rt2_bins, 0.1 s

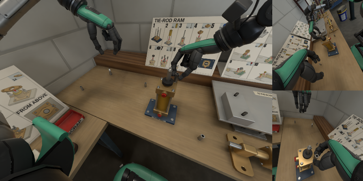R 468 19 1047, -25 21 -94, 64 77 0, 15, tips 15 32 124, 24 61 125, 7 63 126, -10 40 60, -22 40 55. L 437 290 1122, 1 0 -100, -35 94 -1, 40, tips 15 -20 125, 23 -74 125, 6 -75 126, -10 -41 66, -22 -39 60. Base. Head 24 36. Camera 154 36 1256, 63 33 -71, 40 -91 -7

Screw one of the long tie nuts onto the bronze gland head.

0 128 128 128 128 128 169 213 128 128 128 128 128 128 128 127 127 128 128 130 128 128 130 128 128 128 128 128 128 149 128 128 128 128 128 128 128 128 128 128 128 128 128 128 128 128 128 128 128 128
